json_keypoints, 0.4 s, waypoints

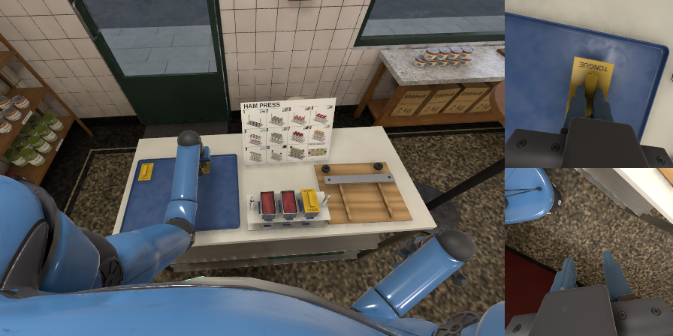R 316 -444 982, 0 0 -100, 87 -49 0, 40. L 583 331 963, 25 7 -97, 27 -96 0, 13. Base. Camera 99 13 1744, 54 10 -84, 19 -98 0
{"right": {"points": [315.9, -443.4, 1101.7, 290.0, -429.1, 981.6, 342.0, -458.3, 981.7]}, "left": {"points": [553.1, 322.5, 1079.0, 587.7, 315.0, 963.2, 578.9, 346.8, 963.2]}, "base": [0.0, 0.0, 0.000]}

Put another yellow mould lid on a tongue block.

{"right": {"points": [316.0, -443.5, 1101.6, 290.1, -429.1, 981.5, 342.2, -458.3, 981.7]}, "left": {"points": [527.0, 190.4, 1129.6, 559.6, 185.8, 1013.5, 552.9, 210.9, 1013.5]}}
